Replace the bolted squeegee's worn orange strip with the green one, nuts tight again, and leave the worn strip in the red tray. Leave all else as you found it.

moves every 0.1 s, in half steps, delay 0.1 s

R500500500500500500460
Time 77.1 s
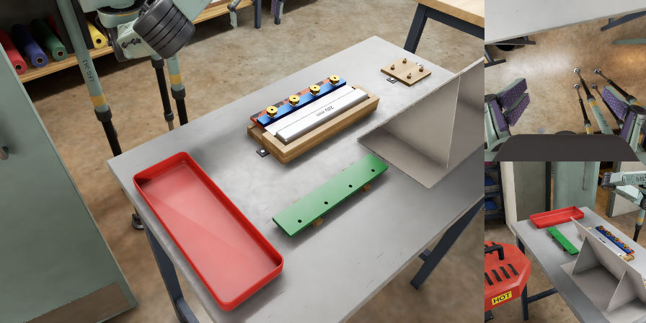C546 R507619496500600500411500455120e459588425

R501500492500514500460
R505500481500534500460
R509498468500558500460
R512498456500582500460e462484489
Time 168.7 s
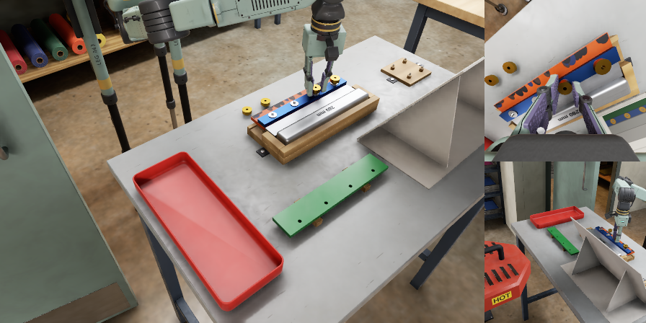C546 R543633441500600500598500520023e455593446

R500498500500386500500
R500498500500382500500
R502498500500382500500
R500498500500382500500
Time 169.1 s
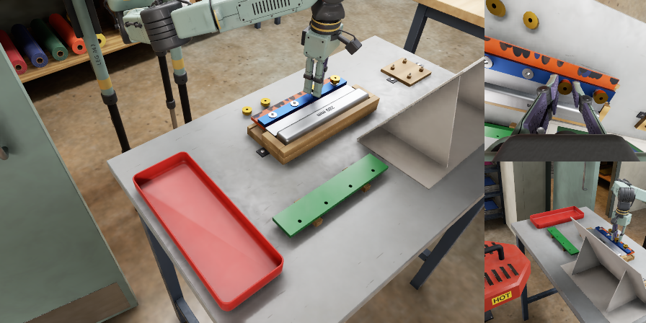C546 R543633441500600500548500588023e456596445

R500498500500384500500
R500498500500384500500
R500498500500384500500
R500498500500382500500
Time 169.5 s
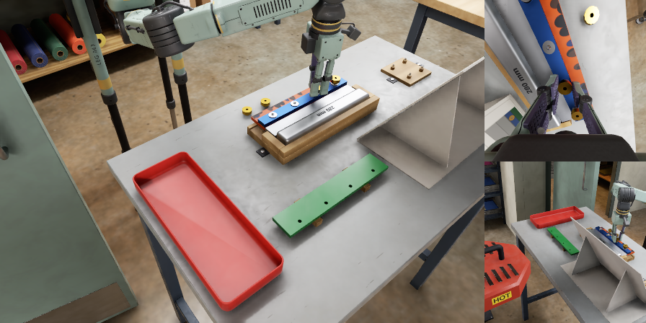C546 R543633440500600500462500592023e457599444

R500498500500386500500
R500498500500384500500
R500498502500384500500e498496500
R500498502500382500500
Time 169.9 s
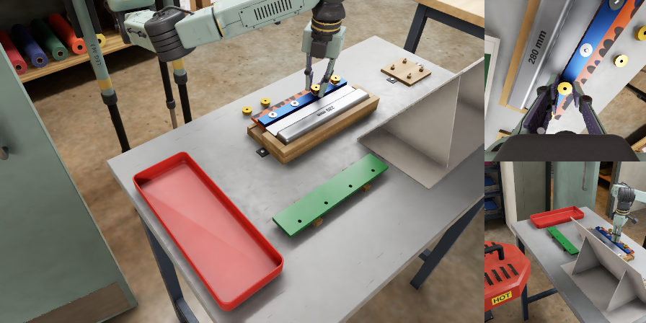C546 R543633440500600500405500530023e458601444

R500498502500382500500
R500498502500384500500
R500498502500384500500
R500498502500384500500
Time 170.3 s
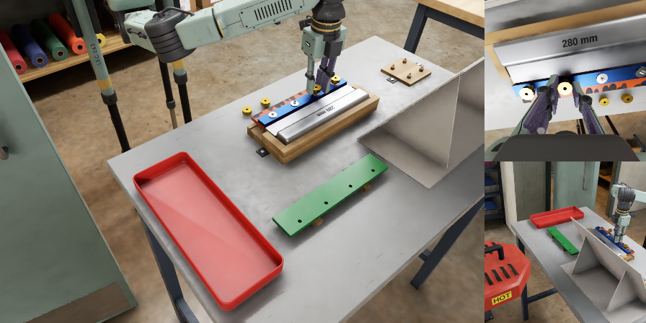C546 R543633440500600500416500445023e458602443

R500498502500384500500
R500498502500392500500
R500498502500432500500
R500498502500476500500
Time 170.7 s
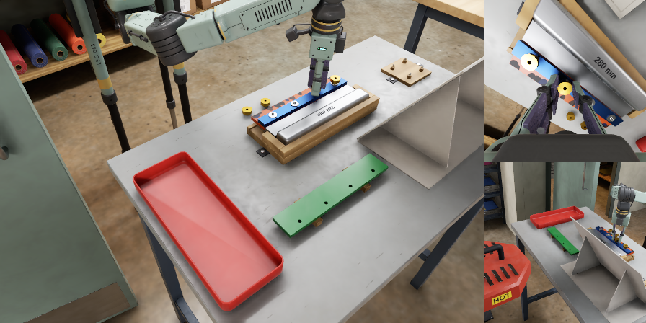C546 R543633440500600500482500402023e458603443

hold
hold
R498498500500502500510
R498498500500502500509
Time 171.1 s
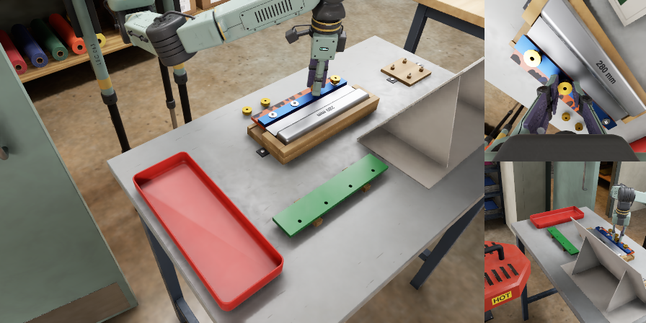C546 R543633440500600500487500401023e459604443

hold
R500500500
R500502500500504500500
R500502500500524500500
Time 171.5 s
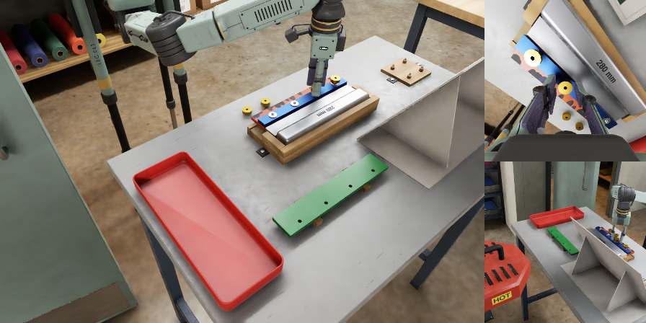C546 R543633440500600500486500401033e458604443

R500500500500548500500
R500500500502578500500
R500500500502602500500
R500500498500616500500
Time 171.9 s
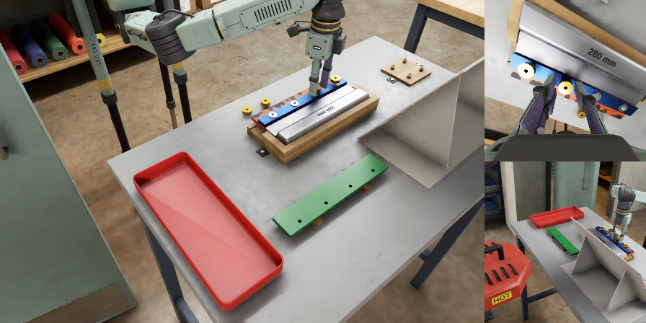C546 R543633441500600500444500417033e458603443

R500500500500616500500
R500500502500616500500
R500500500500616500500
R500500500500618500500
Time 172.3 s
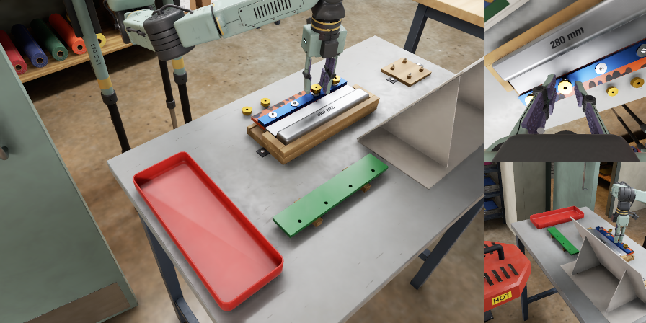C546 R543633441500600500400500491033e457601443

R500500500502616500500
R500500500502618500500
R500498500500616500500
R500500498500616500500
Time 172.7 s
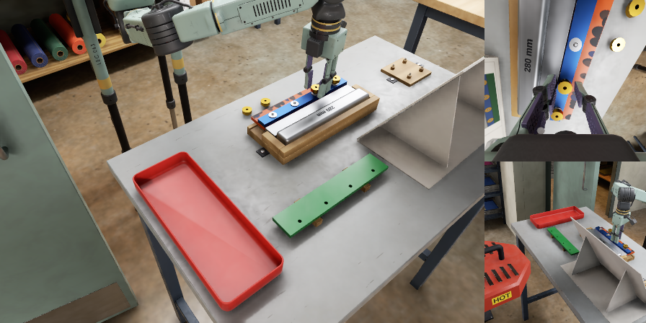C546 R543633441500600500430500571033e457598444

R500500500500616500500
R500500500500616500500
R500500500500616500500
R500500500500616500500
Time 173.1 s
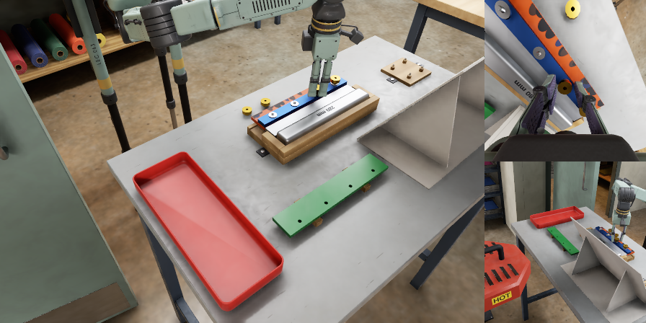C546 R543633441500600500510500599033e456595445

R500498500500618500500
R500500500500616500500
R500500500500614500500
R500500500500616500500
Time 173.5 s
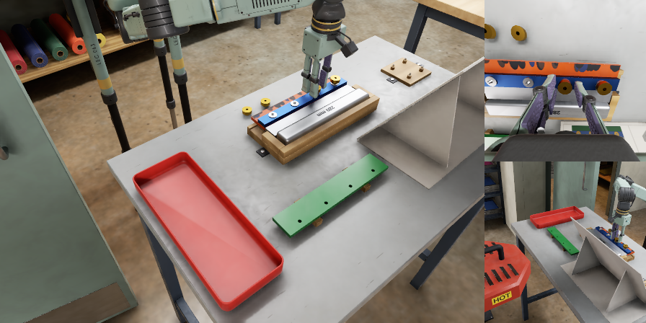C546 R543633440500600500583500555033e455591447

R500500500500618500500e498500500
R500500500500616500500
R500502500500616500500e498496502
R500498500500616500500e500504498
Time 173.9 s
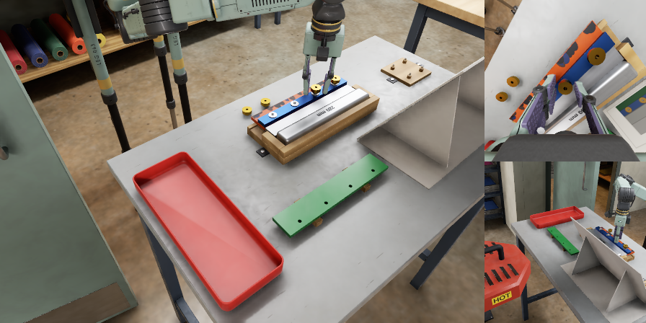C546 R543633440500600500595500470033e455590447

R500500500500616500500
R500500500500616500500
R500498500500606500500
R500500500500566500500
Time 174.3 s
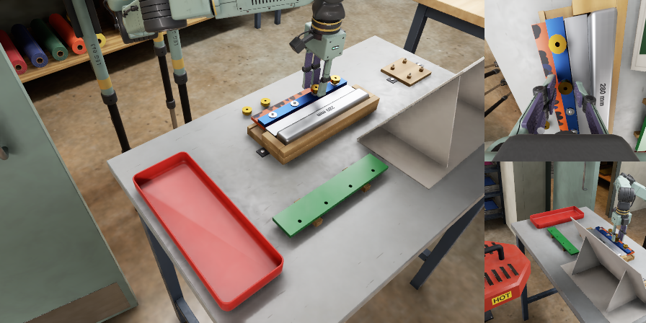C546 R543633440500600500538500408033e455588448

R500500500500524500500
hold
hold
R500500500500498500482
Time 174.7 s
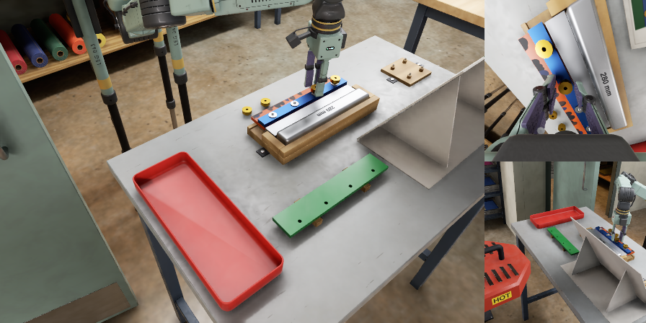C546 R543633440500600500519500402033e455587449

hold
hold
hold
hold
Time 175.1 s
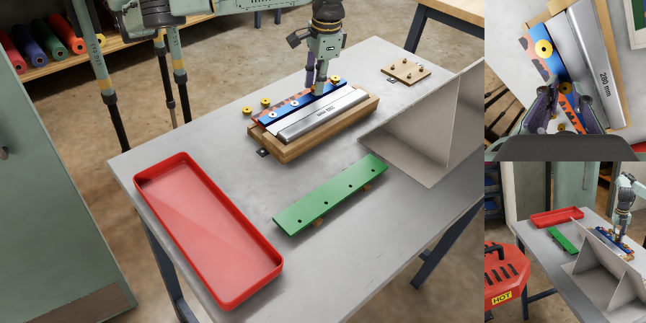C546 R543633440500600500519500402024e455587449

hold
hold
hold
R500500500500498500500
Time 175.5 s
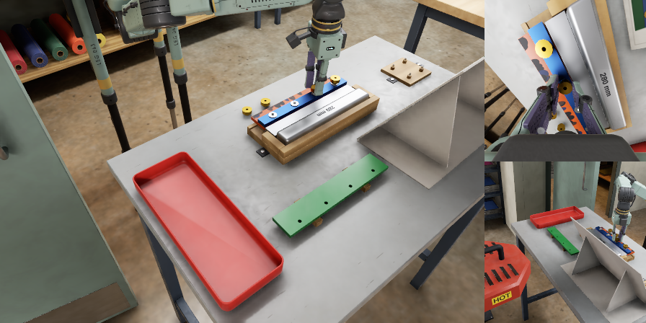C546 R543633440500600500520500402023e455587449

R500500500500478500500
R500500500500452500500
R500500500500420500500
R500500500500396500500
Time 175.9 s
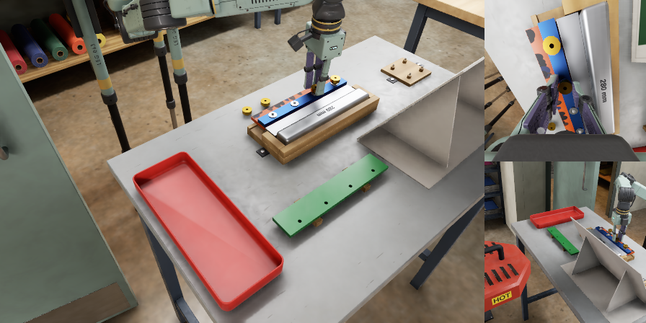C546 R543633440500600500544500410023e455588448

R500500500500388500500
R500500500500382500500
R500500500500380500500
R500500500500384500500
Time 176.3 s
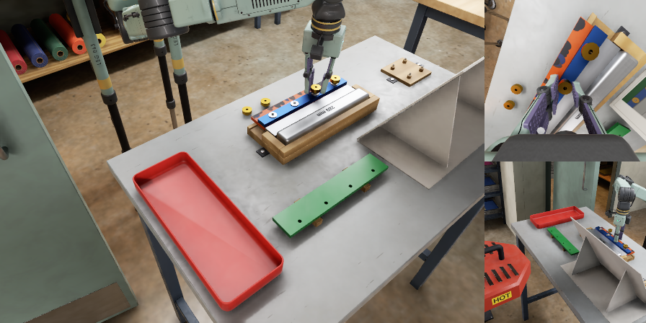C546 R543633440500600500597500475023e455591447

R500500500500384500500
R500500500500382500500
R500500500500384500500
R500500500500384500500
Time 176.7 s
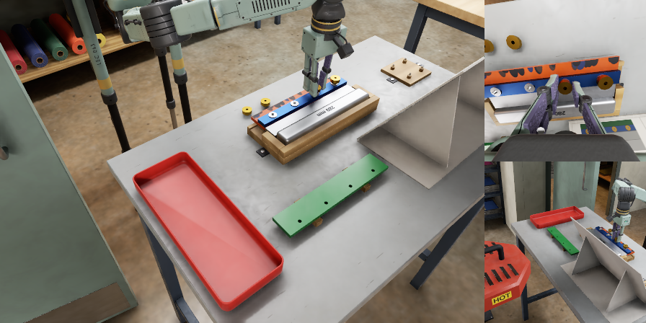C546 R543633440500600500581500559023e456595445

R500500500500384500500
R500500500500384500500
R500500500500382500500
R500500500500384500500
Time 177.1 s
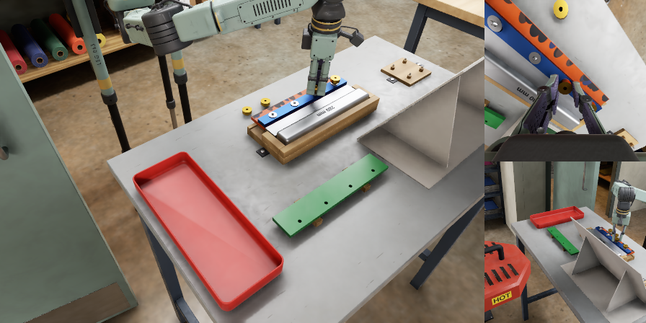C546 R543633440500600500506500600023e457598444

R500500500500382500500
R500500500500384500500
R500500500500386500500
R500500500500382500500
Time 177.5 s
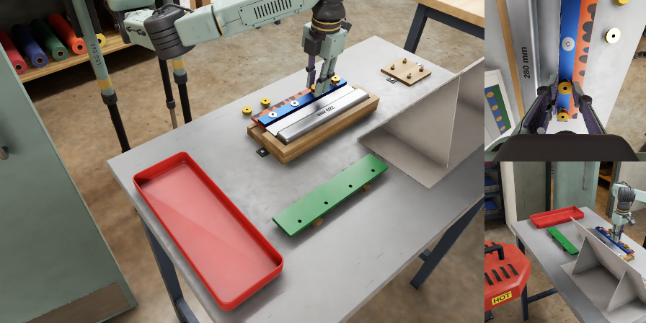C546 R543633440500600500427500568023e458600444

R500500500500382500500e498496500
R500500500500384500500
R500500500500384500500
R500500500500380500500
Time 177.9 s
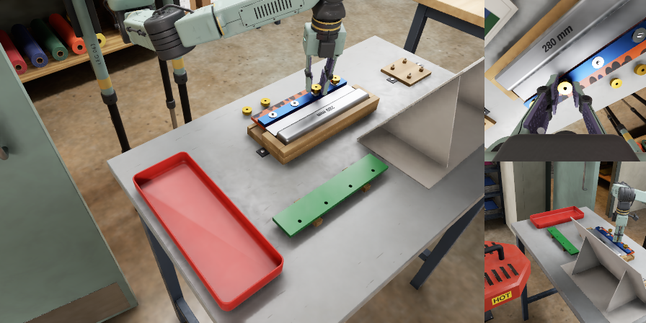C546 R543633440500600500401500486023e458601444

R500500500500382500500
R500500500500382500500e496490503
R500500500500384500500
R500500500500392500500
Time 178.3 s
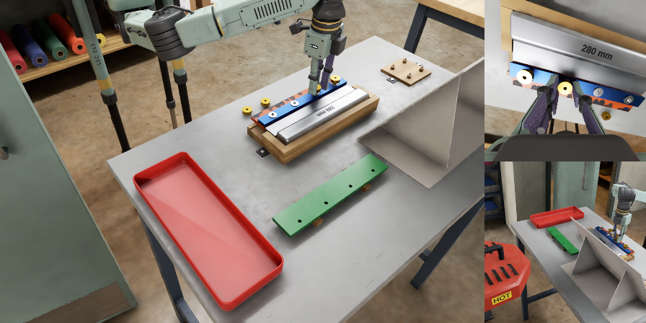C546 R543633440500600500448500415023e458601444

R500500500500430500500
R500500500500476500500
hold
hold
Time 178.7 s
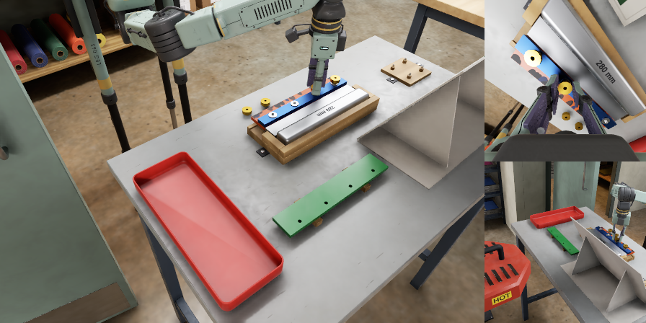C546 R543633440500600500487500401023e458602443

R500500500500500500510
R500500500500500500509
hold
hold
R500500500500512500500
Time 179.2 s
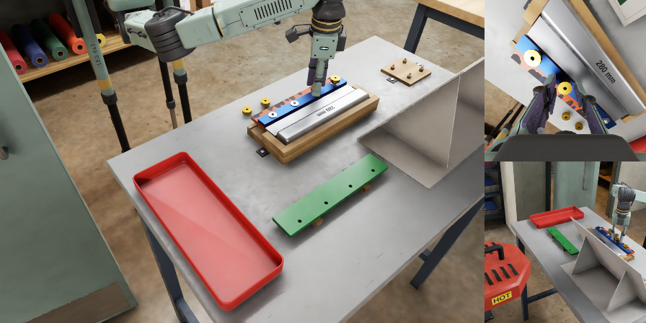C546 R543633440500600500487500401034e458602443

R500500500500534500500
R500500500500564500500
R500500500500594500500
R500500500500612500500
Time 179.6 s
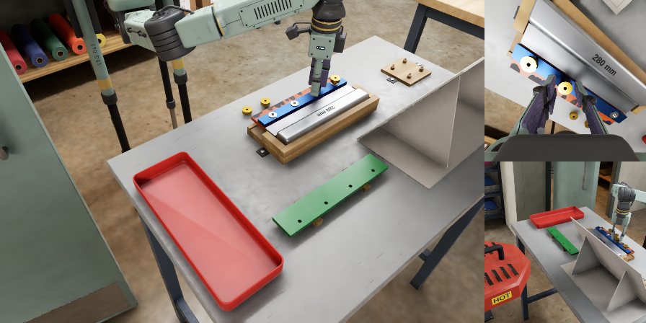C546 R543633440500600500462500407032e458601444

R500500500502618500500
R500500500502616500500
R500500500500618500500
R500500500500618500500
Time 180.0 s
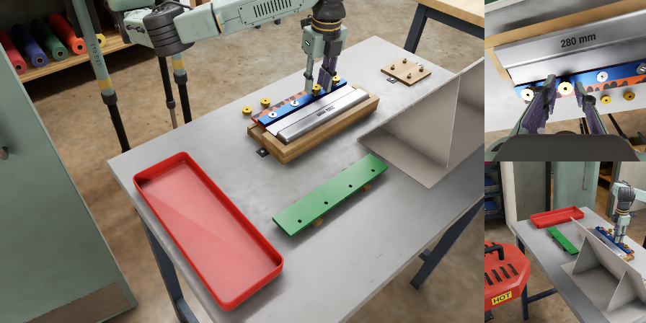C546 R543633440500600500405500468032e457599444

R498500500500616500500
R500500500500618500500
R500500500500616500500
R500500500500616500500
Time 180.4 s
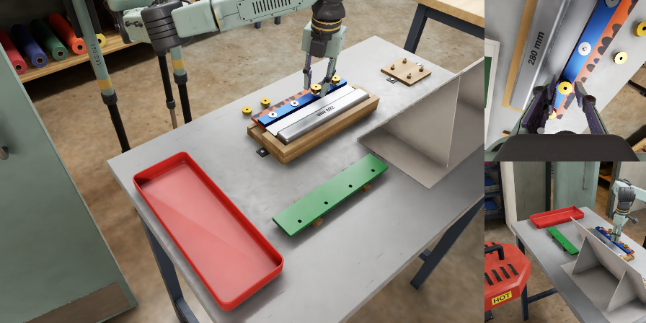C546 R543633440500600500416500554032e456596445

R500500500500616500500
R500500500500618500500e493476509
R500500500500614500500
R500498500500616500500
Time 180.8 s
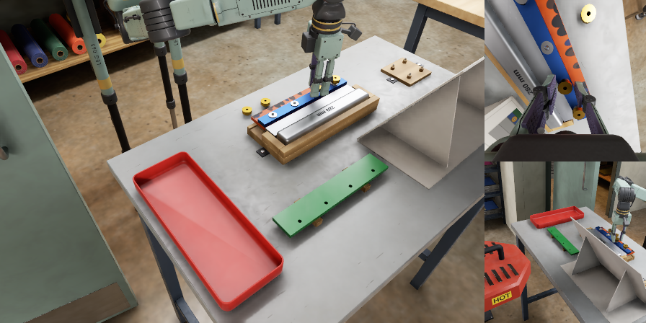C546 R543633440500600500488500599032e456592447

R500500500500618500500e498500500
R500500500500618500500
R500500500500616500500e498500500
R500498500500616500500e500504498
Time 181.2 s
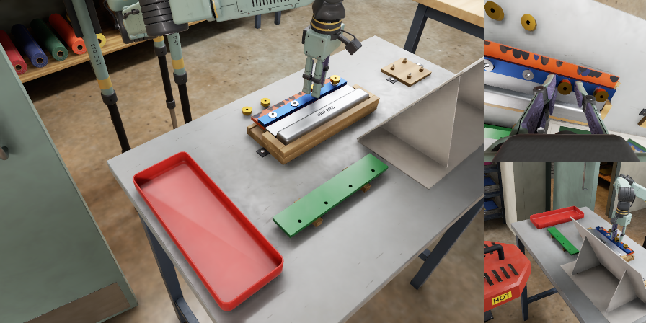C546 R543633440500600500569500572032e455590447

R500500500500614500500
R500500500500616500500e498498500
R500500500500616500500e500504498
R500502498500616500500
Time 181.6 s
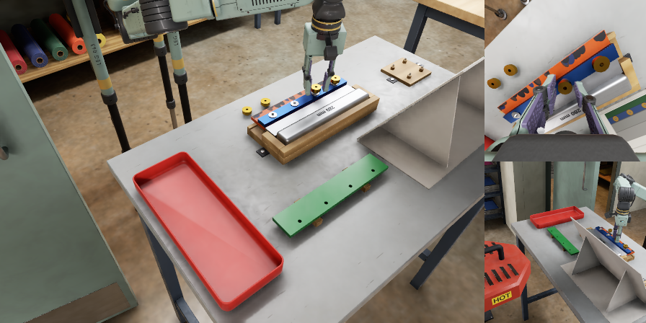C546 R543633441500600500600500492032e455589447

R500500500500616500500e500500500
R500498502500616500500e502504498
R500502500500618500500
R500500500500590500500
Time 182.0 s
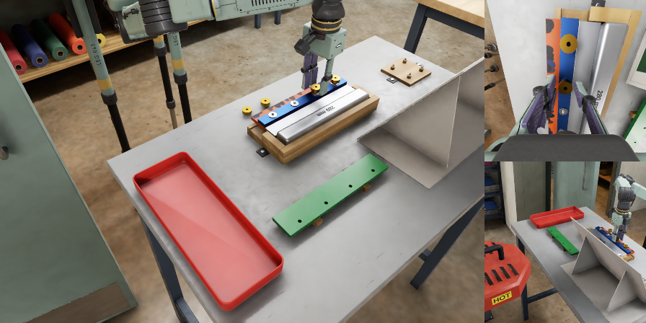C546 R543633440500600500557500418032e455590447

R498498500500542500500
hold
hold
hold
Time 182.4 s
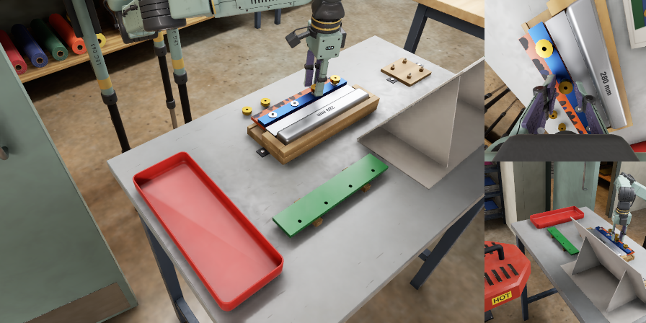C546 R543633440500600500519500402033e454588448

R502500500500500500482
hold
hold
hold
hold
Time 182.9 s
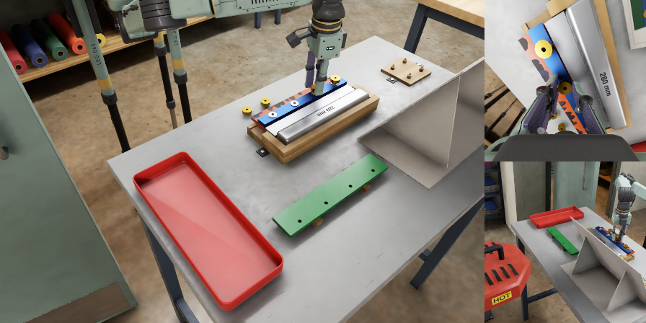C546 R543633440500600500519500402024e455588448

hold
hold
hold
R498500500500486500500
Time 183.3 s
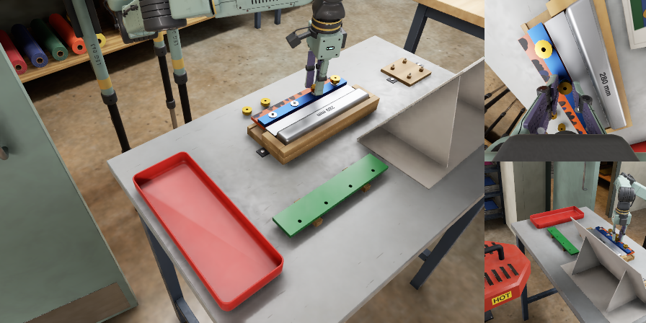C546 R544633440500600500519500402024e455588448

R498500500500464500500
R498500500500436500500
R500500500500406500500
R500500500500388500500
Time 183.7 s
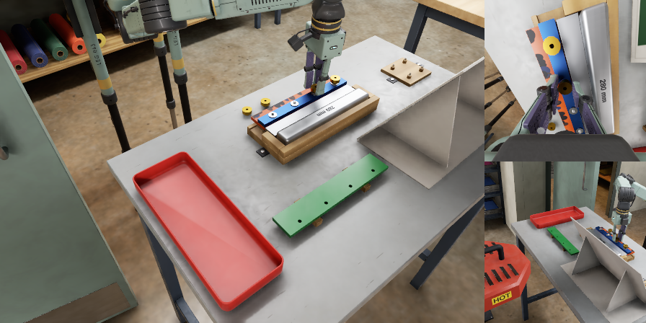C546 R543633440500600500544500410023e455589448

R500500500500384500500
R500500500500386500500
R500500500500382500500
R500500498500382500500
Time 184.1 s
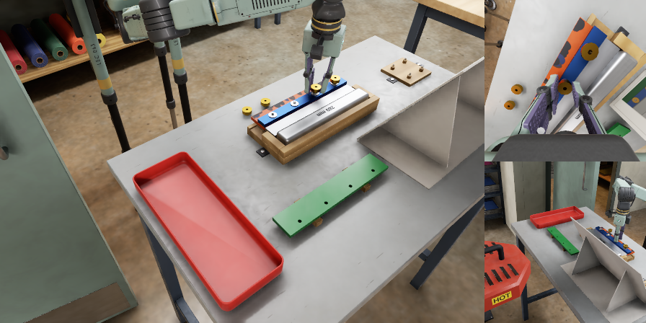C546 R543633441500600500597500475023e456593446

R500500498500386500500
R500500498500382500500
R500500498500380500500
R500500500500384498500
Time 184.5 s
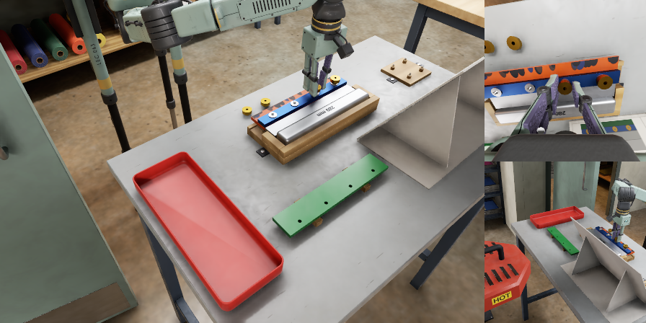C546 R543633441500600500581500559023e457596445

R500500500500382498500
R500500500500384500500
R502500500500380500500
R502500500500384500500
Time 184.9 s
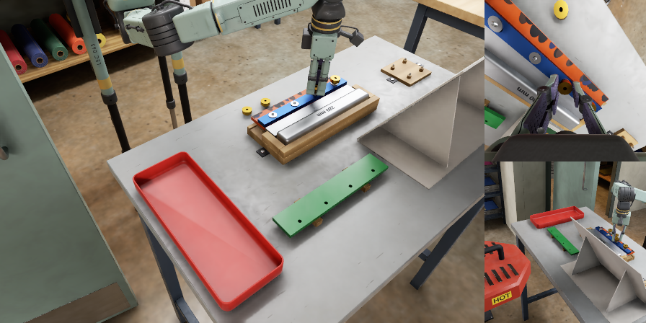C546 R543633440500600500505500600023e457599444

R502500500500384498500
R502500500500382498500
R500500500500382500500
R500500502500384500500e498494502
